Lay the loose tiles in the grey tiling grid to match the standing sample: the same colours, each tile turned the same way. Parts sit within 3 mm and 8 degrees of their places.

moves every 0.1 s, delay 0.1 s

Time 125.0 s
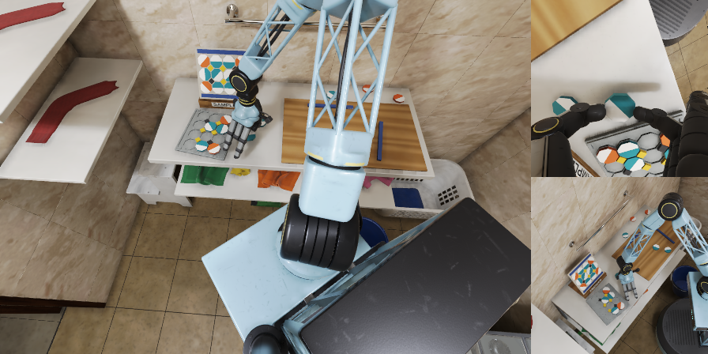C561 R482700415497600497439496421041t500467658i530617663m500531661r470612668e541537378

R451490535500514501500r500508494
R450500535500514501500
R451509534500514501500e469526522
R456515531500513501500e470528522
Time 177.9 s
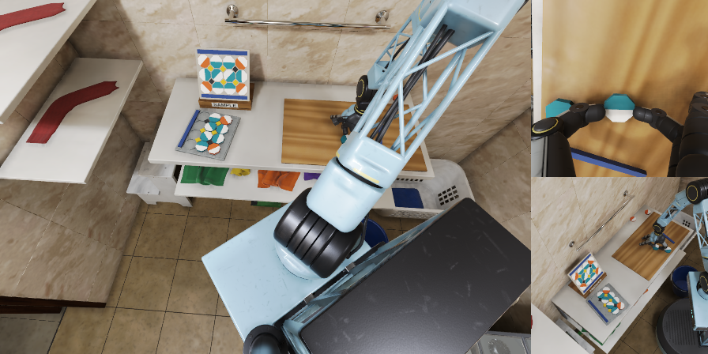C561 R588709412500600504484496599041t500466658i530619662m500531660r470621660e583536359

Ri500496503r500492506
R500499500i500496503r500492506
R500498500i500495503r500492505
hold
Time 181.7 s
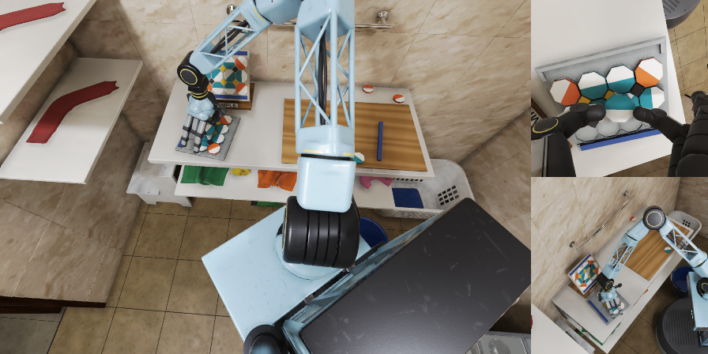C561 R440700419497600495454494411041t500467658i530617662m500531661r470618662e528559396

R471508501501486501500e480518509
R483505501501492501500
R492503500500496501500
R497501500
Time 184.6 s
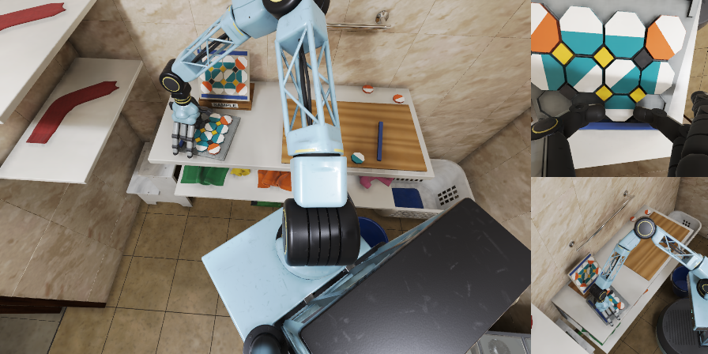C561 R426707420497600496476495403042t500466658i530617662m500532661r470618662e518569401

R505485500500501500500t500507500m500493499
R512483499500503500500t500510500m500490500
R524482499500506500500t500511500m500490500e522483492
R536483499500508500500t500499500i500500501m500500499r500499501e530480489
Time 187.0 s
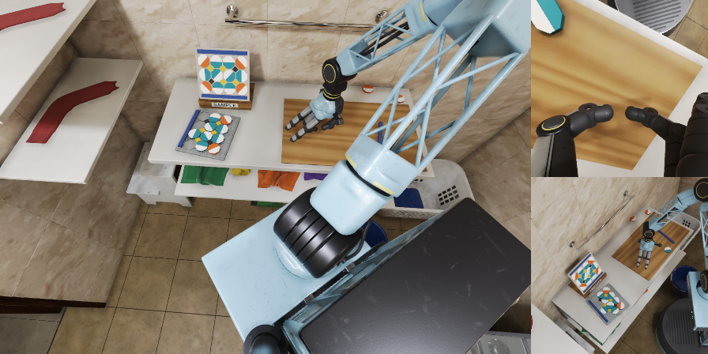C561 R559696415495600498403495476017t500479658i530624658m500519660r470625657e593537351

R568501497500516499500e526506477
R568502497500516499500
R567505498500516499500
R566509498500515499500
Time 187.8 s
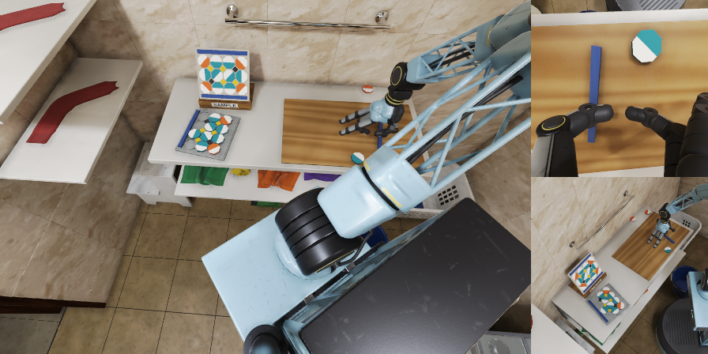C561 R613701413494600499402495519017t500479658i530624658m500519660r470625657e613546336

R517505500500504499500
R508503500500502499500
hold
R500500500
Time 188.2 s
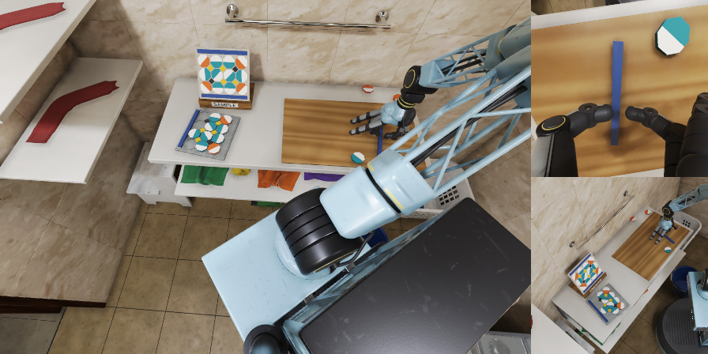C561 R622703412494600499404495526017t500479658i530624658m500519660r470625657e617549335

hold
hold
hold
R500500500
R501500500501499500500
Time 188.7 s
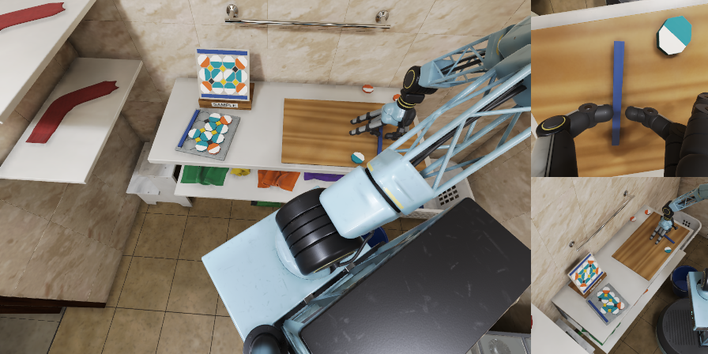C561 R622703412495600499404495526017t500479658i530624658m500519660r470625657e617549335

R502499499
R502499498502499500500
hold
hold
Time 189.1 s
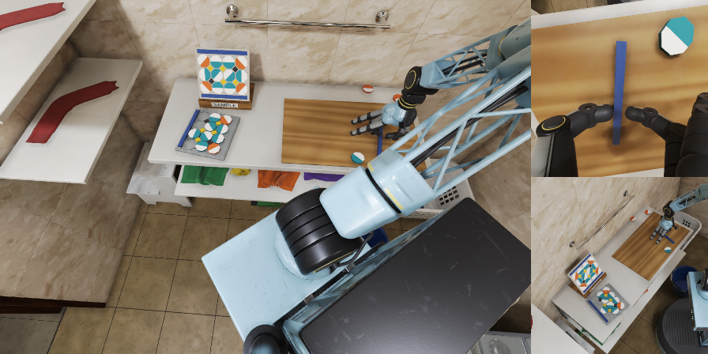C561 R622703412495600501403495525017t500479658i530624658m500519660r470625657e617549334

hold
hold
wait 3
R500506500
R500512500
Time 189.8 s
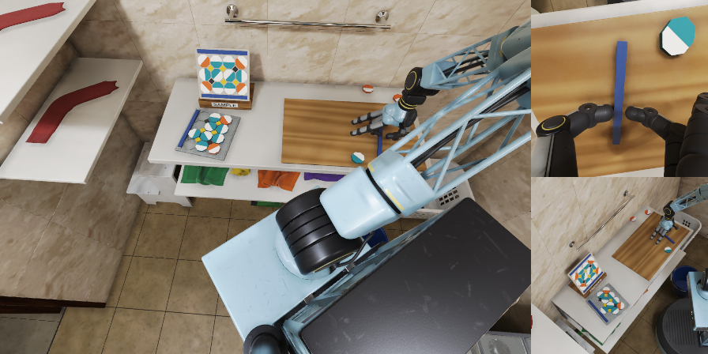C561 R623703412495600502403495525017t500479658i530624658m500519660r470625657e617549333

R500514500
R500510500t500502500i500501499m500498500
R500505500t500505500m500495500
R500503500
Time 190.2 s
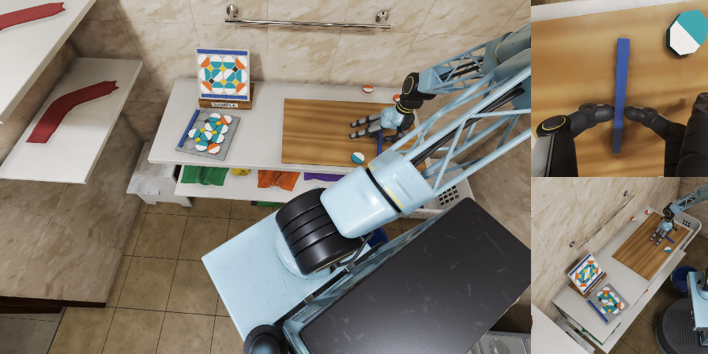C561 R623708412495600501403495525015t500479658i530623658m500518660r470625657e618551336

Rt500504500m500495500
Rt500504500m500495500
Rt500499499m500499499
Rt500501498i500499501m500496497r500497503
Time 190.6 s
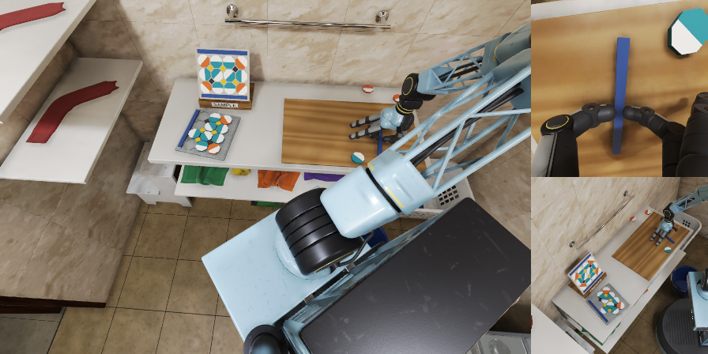C561 R623708412495600502403495525008t500483659i530623659m500515661r470625657e618552336

Ri500496503r500493506
Rt500503499i500494505m500496498r500493506
Ri500495504r500494505
R500498500i500493505r500494504
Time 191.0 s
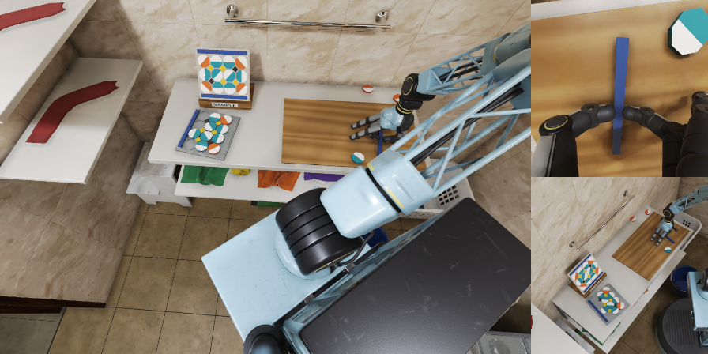C561 R623709412495600502403495525009t500482658i530618663m500514660r470618663e618552336

Ri500495504
R499497500i500495503r500496503
R499498500500500501500i500497502r500494504
hold
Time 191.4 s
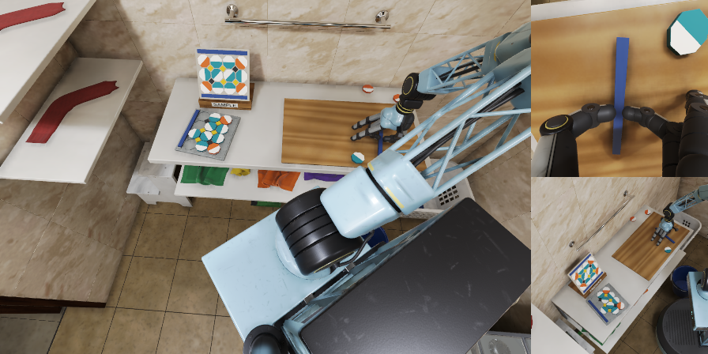C561 R623708412495600502403495525009t500482658i530611668m500514660r470613667e618552336

Ri500497502r500497502
R500500500r500497501
hold
R500498500t500502499i500499500m500496499
R499496500i500500499m500497499r500502499
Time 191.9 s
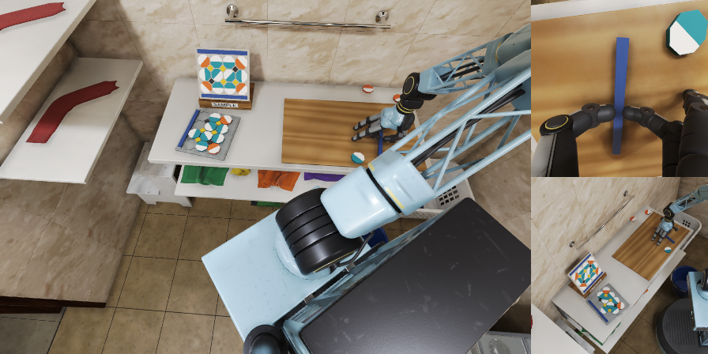C561 R623708412494600502403494525009t500482658i530608670m500514660r470606670e619552335

R495492500i500501499r500503498
R488489500i500503498r500504498
R477485500i500503498r500503498
R466482501i500503498r500503498
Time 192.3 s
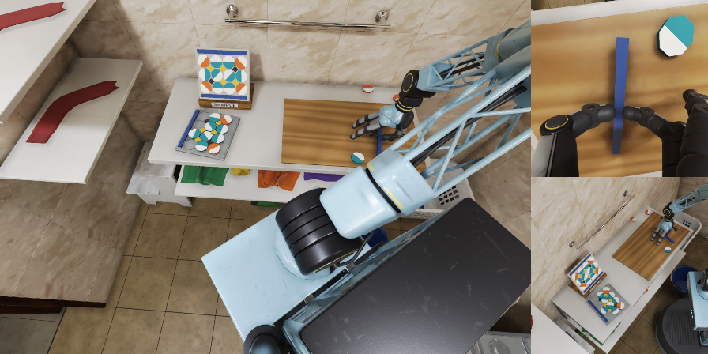C561 R619705412494600502403494525008t500482658i530609668m500514660r470609668e617549335

R452481502r500502499e477478505
R441482502i500502499r500502499e473477509
R435487502i500502499r500502499
R435492502
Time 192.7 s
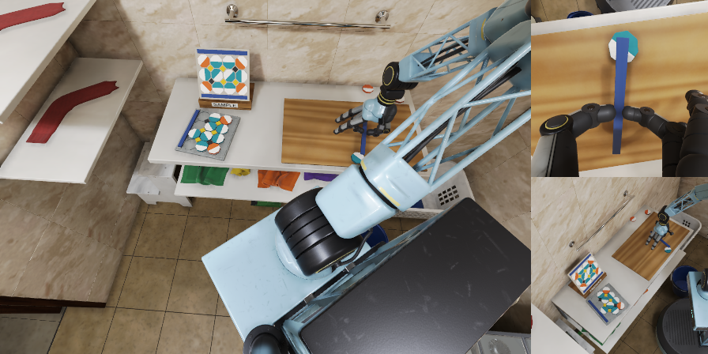C561 R599698413495600502403494525008t500482658i530612667m500514660r470612667e608541337

R435497502500499501500
R435499502
R435499502
R435499502e468493522
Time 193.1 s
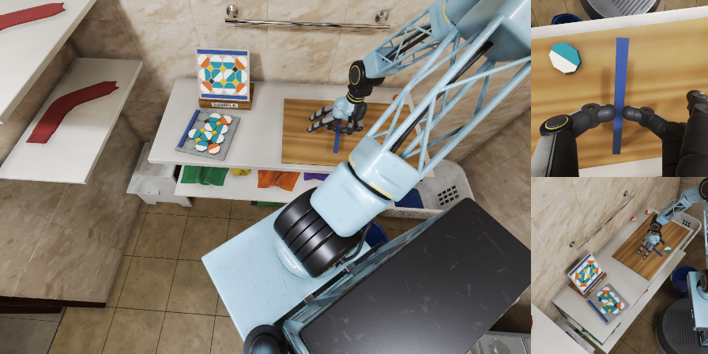C561 R572696414494600502403494524008t500482658i530613666m500514660r470613666e593534346

R435500502e468495521
R436500501
R435500502
R435499502
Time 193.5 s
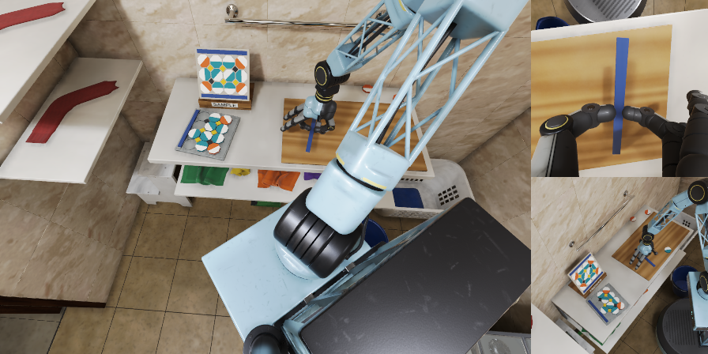C561 R545696415494600502403494525008t500482658i530613666m500514660r470613666e579531355

R436499502
R436499502
R435500502
R435500503500499501500
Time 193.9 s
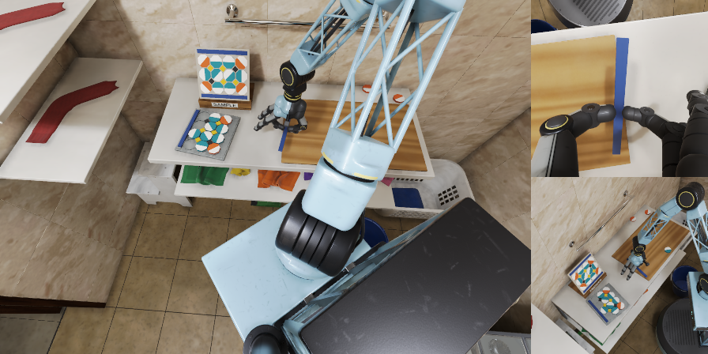C561 R518696416494600502403494524008t500482658i530613666m500514660r470613666e561529364

R435501502e464505518
R436502502e463507518
R435506502e459509519
R436510502e456512519
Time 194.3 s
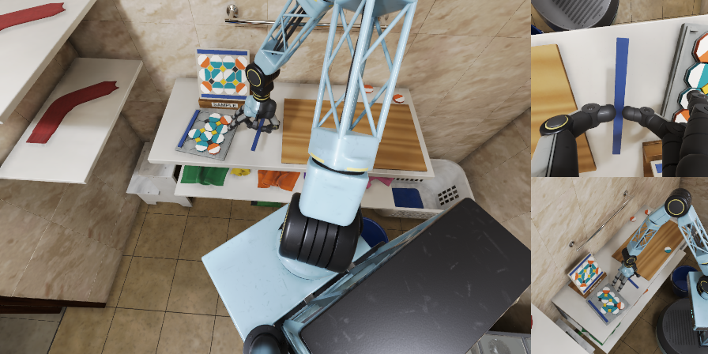C561 R491697417493600501403493524008t500482658i530613666m500514660r470613666e545531371

R441514501e458514518
R449513501e463514515
R460511501
R471508501
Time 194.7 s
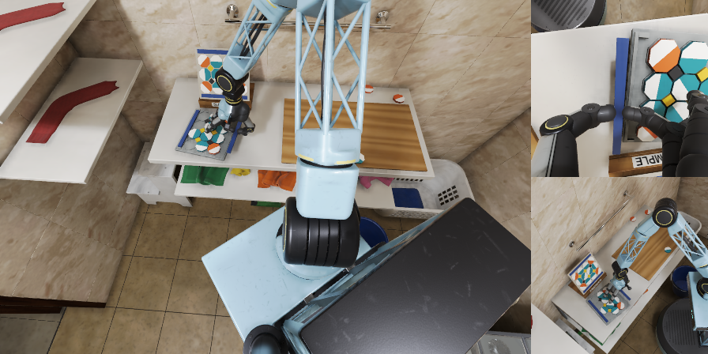C561 R468702417493600501403493524008t500482658i530613666m500514660r470613666e528537379

R483505501
R492502500
R498501500
hold
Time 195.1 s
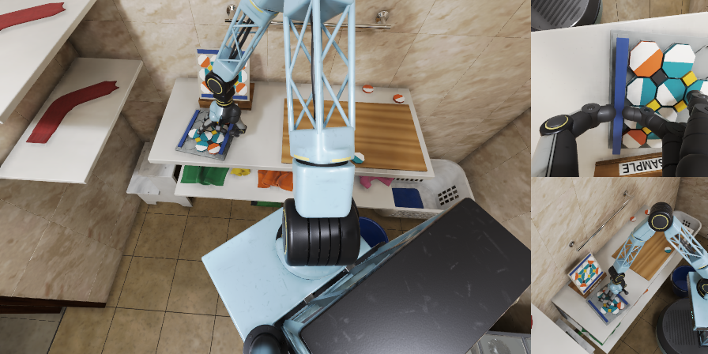C561 R462704418493600501403493524008t500482658i530613666m500514660r470613666e521540381

R500500500
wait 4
R500501500
R500503500
R499504500499501500500
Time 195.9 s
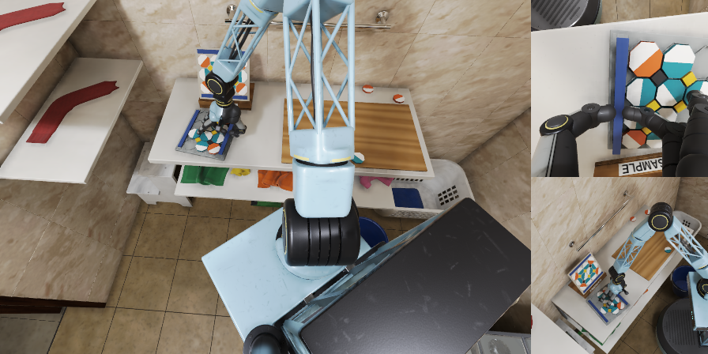C561 R462705418493600502403493524008t500482658i530613666m500514660r470613666e521540382

R499504500
R500504500
R501503500
R500502500
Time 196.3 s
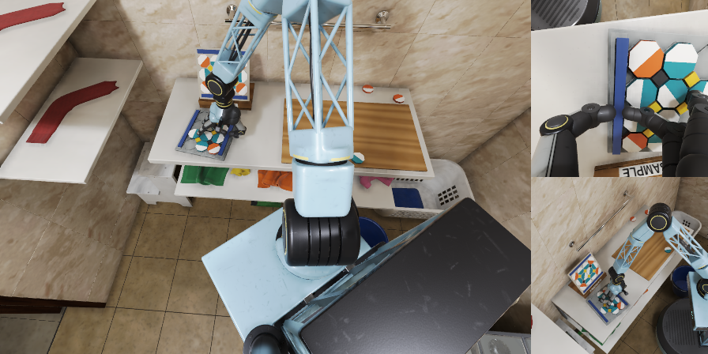C561 R461707418493600501403493525008t500482658i530613666m500514660r470613666e520541383

R500501500
hold
hold
hold
hold
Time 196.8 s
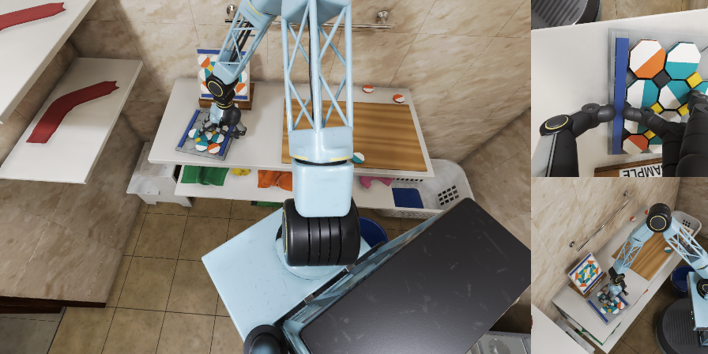C561 R461707418493600501403493525008t500482658i530613666m500514660r470613666e520542383

hold
R500501500t500501499m500499499
Rt500501500m500499500
R500499500t500499500m500501500
R500496500
R500493500t500498500m500502500
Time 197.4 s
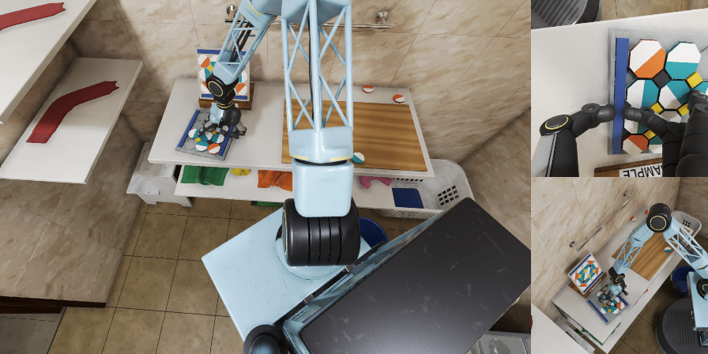C561 R461707418493600501403493525009t500482658i530613666m500514661r470613666e520542383

R501490500i500505497r500504497
R505486499t500496500i500508494m500505500r500508494
R511483497500501500500t500493500i500508493m500508500r500509493
R522482495500503500500t500490500i500506495m500510499r500507494
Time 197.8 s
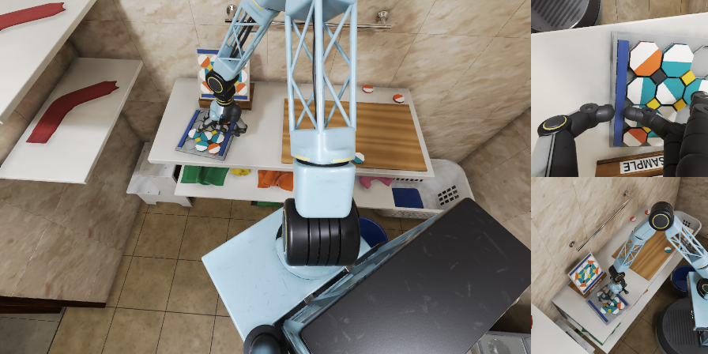C561 R463703417493600501403493525015t500479658i530619662m500518661r470619662e522539381

R534483493500505500500t500489500i500504496m500511500
R548488490499507500500t500488501m500511500
R558493488499508499500t500491500m500509500
R564497487499508499500r500501499e534486482
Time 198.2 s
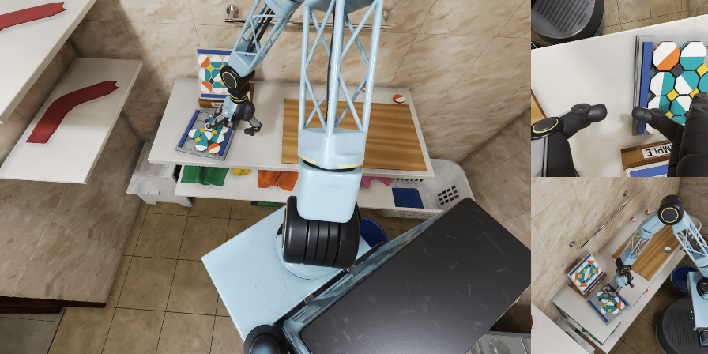C561 R478696414493600501406493532041t500467658i530620661m500531660r470624658e531532374

R564499487500508499500i500503497e535489482
R564500487500508499500i500503497e534490482
R564500487499508499500i500503497e531491481
R563500487499508499500i500503497e531492481
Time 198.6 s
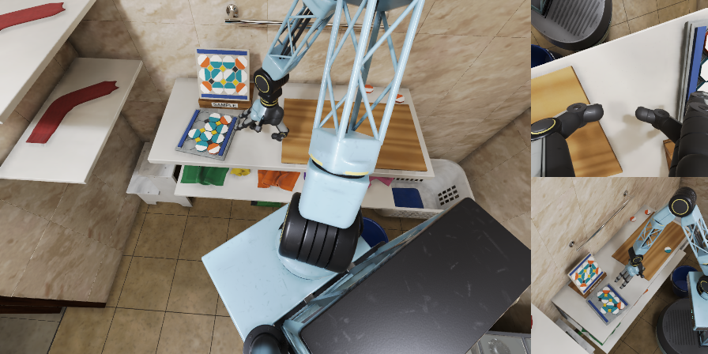C561 R505696409494600502410494543048t500463658i530617663m500535660r470625657e544526366

R564500487499509499500
R564500486500509499500i500505496
R564500487500509499500i500506495
R563500487499508499500i500505496
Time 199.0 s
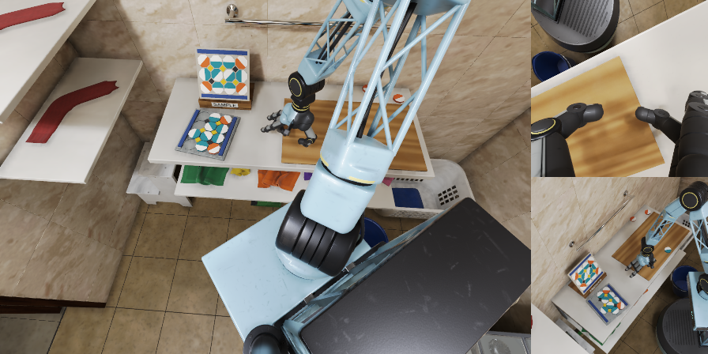C561 R531696403495600503416494554048t500463658i530617664m500535660r470625657e558523357

R564500487499508499500i500505496
R564500487499508499500i500505496
R564501487500509499500i500505496
R564505487500509499500
